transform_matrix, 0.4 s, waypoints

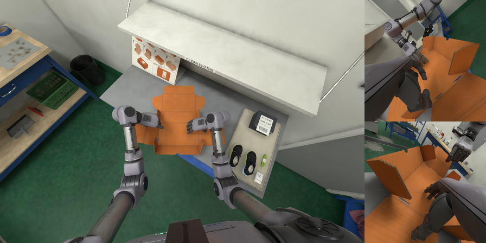R 428 -133 21, 0 1 -100, 14 99 1, 93, tips 14 -8 123, 26 106 124, 5 95 128, -16 106 121, -39 101 104. L 478 114 82, 12 -16 -98, 24 96 -12, 12, tips 15 -28 108, 23 -65 109, 5 -44 67, -12 -42 60, -27 -39 54. Base. Head -8 69. Camera 215 -8 787, 36 -5 -93, -14 -99 0
right matrix: -0.990 0.138 0.003 0.428 0.138 0.990 0.009 -0.133 -0.002 0.010 -1.000 0.021; gripper: 0.093; thumb: 0.014 -0.008 0.123; index: 0.026 0.106 0.124; middle: 0.005 0.095 0.128; ring: -0.016 0.106 0.121; little: -0.039 0.101 0.104
left matrix: -0.962 0.244 0.121 0.478 0.224 0.962 -0.158 0.114 -0.155 -0.125 -0.980 0.082; gripper: 0.012; thumb: 0.015 -0.028 0.108; index: 0.023 -0.065 0.109; middle: 0.005 -0.044 0.067; ring: -0.012 -0.042 0.060; little: -0.027 -0.039 0.054
base: 0.000 0.000 0.000
head: -0.139 1.200

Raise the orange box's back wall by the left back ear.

right matrix: -0.991 0.135 -0.001 0.400 0.135 0.991 0.000 -0.129 0.001 0.000 -1.000 0.023; gripper: 0.096; thumb: 0.015 -0.012 0.123; index: 0.026 0.106 0.125; middle: 0.005 0.106 0.125; little: -0.040 0.102 0.103
left matrix: -0.932 0.328 0.152 0.567 0.308 0.941 -0.144 0.108 -0.190 -0.087 -0.978 0.074; gripper: 0.017; thumb: 0.015 -0.024 0.109; index: 0.023 -0.068 0.109; middle: 0.005 -0.043 0.074; ring: -0.011 -0.040 0.066; little: -0.027 -0.038 0.059
